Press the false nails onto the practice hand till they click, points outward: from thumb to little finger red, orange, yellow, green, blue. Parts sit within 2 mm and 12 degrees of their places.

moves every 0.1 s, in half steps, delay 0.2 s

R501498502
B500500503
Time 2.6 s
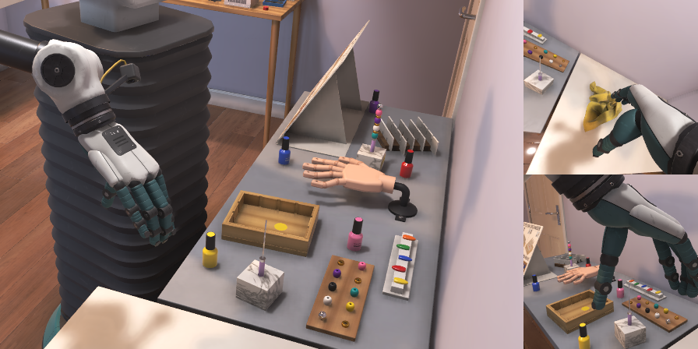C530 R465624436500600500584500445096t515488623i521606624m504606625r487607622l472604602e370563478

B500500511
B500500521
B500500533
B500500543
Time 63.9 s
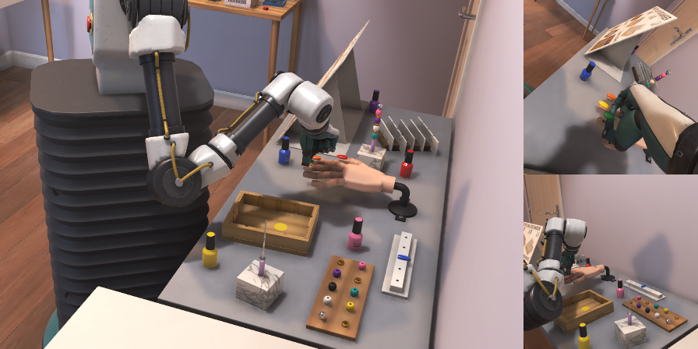C530 R541668564501600503535497594003t518534606i519558608m506545564r490542557l478541552e469651507

R498514501
R498520501
R497520499500498500500t499502498r499501500
R498518501
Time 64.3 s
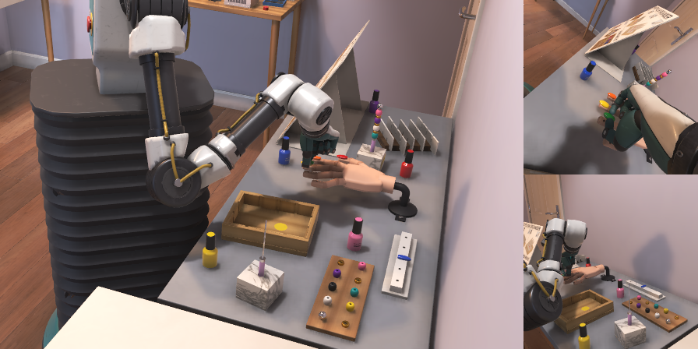C530 R541669564501600503535497594003t518534606i519558608m506545564r490542557l478541552e468652508

R498512501
R499508503
R499506503
R499504503
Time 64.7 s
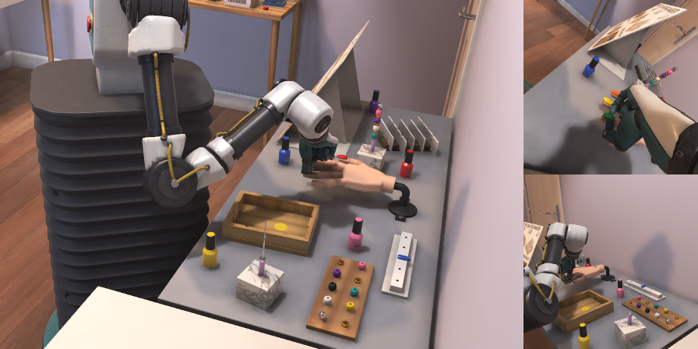C530 R541673563501600503534497594003t517534606i519558608m506545564r490542557l478541552e467653509

R498502501t500503499i501495498
R498502501
hold
hold
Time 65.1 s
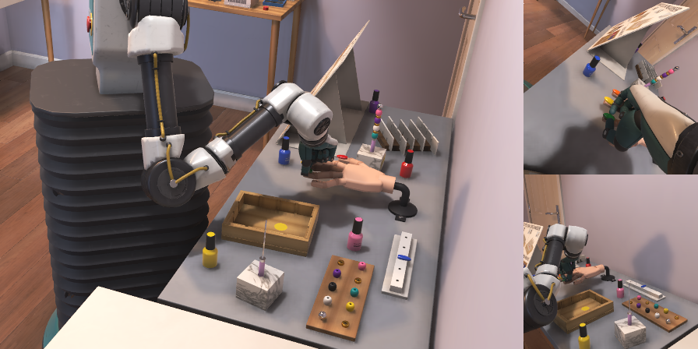C530 R541674563501600503534497594002t517534606i519557608m506545564r490542558l478541552e466653509

R499498503500500500500
hold
hold
hold
R499498503
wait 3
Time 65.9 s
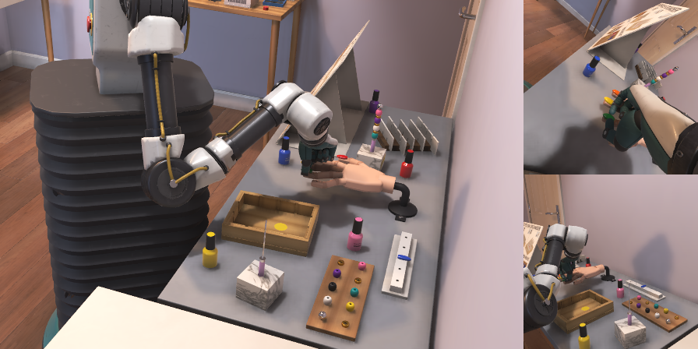C530 R541674564501600503534497594002t517534607i519557608m506545564r490542558l478541552e466653509

Ri500497498
R498500501t500501500i500499500
R498502501498500501500t500499500i500501500
Rt500496501i500504500
Rt500494501i499507500m500500501
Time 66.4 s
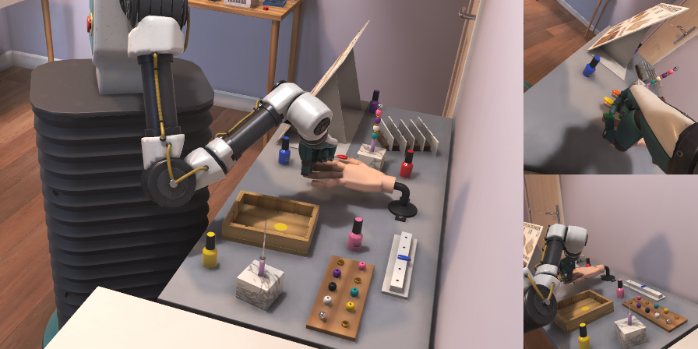C530 R541674564501600503534497594003t517533607i519557608m506545564r490542558l478541552e466653510

Rt500495500i499507500m500499505r500500503l500500502
Rt500499499i499506500m500499507r500500504l501497503
Ri499504500m500499507r500498506l501498505
Ri499503500m500500505r500499503l500500503
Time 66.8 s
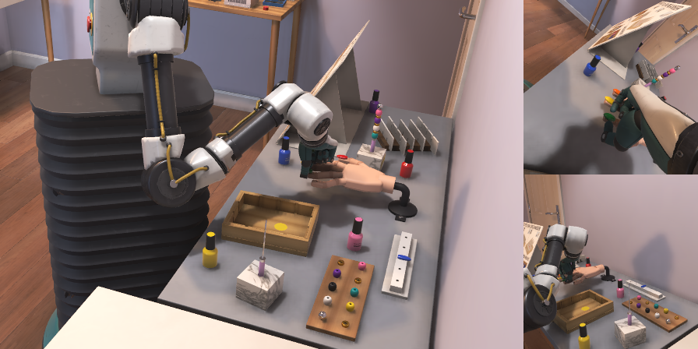C530 R541674563501600502534497594011t517528607i518563608m506544567r490542559l478541553e466653510

R501494502i499500500m500500503r500500502l500500503
R500488500496500502500i500499500r500500502
R502482495490500503500i500498500m500500501l500500502
R500478491487500505500l501500502
